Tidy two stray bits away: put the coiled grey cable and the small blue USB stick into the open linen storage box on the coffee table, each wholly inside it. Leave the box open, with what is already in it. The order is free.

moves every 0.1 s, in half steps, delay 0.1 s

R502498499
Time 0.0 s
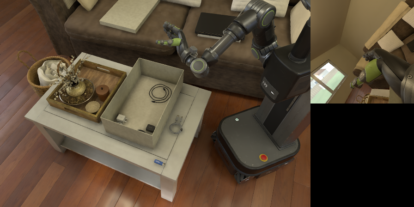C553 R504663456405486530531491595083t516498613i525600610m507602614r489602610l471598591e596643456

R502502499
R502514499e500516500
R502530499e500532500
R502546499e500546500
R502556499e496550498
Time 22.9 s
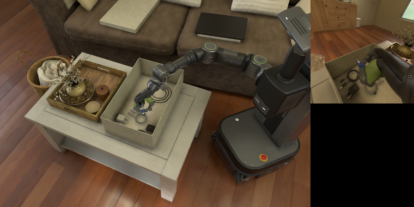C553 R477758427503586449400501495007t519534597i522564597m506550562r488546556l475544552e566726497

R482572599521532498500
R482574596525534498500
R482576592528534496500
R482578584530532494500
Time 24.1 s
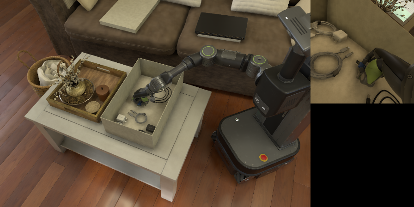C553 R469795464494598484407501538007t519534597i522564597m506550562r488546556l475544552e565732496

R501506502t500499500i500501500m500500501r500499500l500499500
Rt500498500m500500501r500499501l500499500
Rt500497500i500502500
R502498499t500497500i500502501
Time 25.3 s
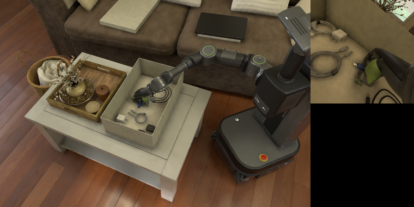C553 R470791464493598480407501538030t518520600i518583601m506550570r488546562l474543557e567731499

R532392505470500513500t498485513i498511510e548482576
R537382504464500514500i500505504
R539378505461500517500
R539374505459500518500
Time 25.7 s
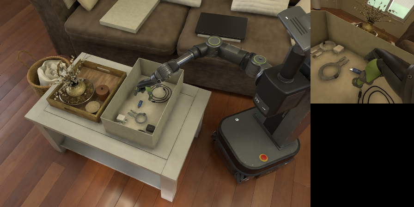C553 R476770465484590461408500539051t516505613i517595611m506550571r488546563l474544558e577727512

R541376504459498518500
R538378503462498516500
R537386502469498511500
R533398502477500508500
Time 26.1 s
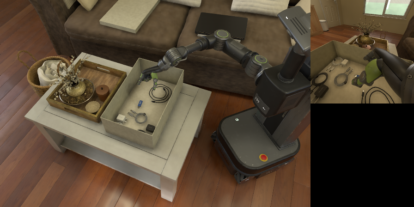C553 R482751465476578442408500538051t516505613i517594611m506550571r488546563l474544558e585726520

R524422501487500506500
R516446499
R509472499498498501500
hold
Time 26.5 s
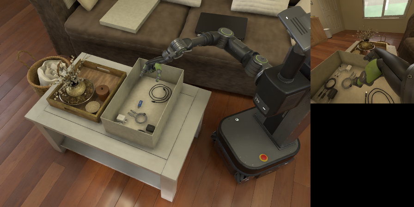C553 R486737465473572436408500538051t516505613i517594611m506550571r488546563l474544558e589725522

hold
hold
hold
hold
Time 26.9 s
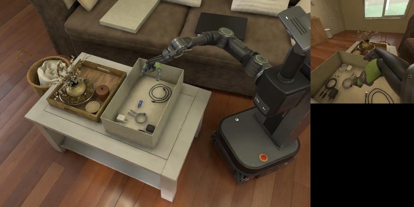C553 R487736465474572436407500538051t516505613i517594611m506550571r488546563l474544558e589725523

hold
hold
hold
hold
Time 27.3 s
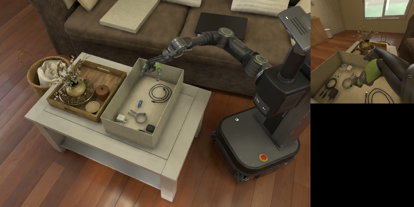C553 R487736465474572436407500538051t516505613i517594611m506550571r488546563l474544558e589725523

hold
hold
hold
hold
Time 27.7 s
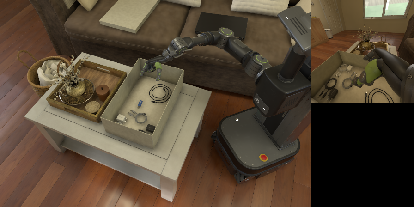C553 R487736465474572436407500538051t516505613i517594611m506550571r488546563l474544558e589725523

done
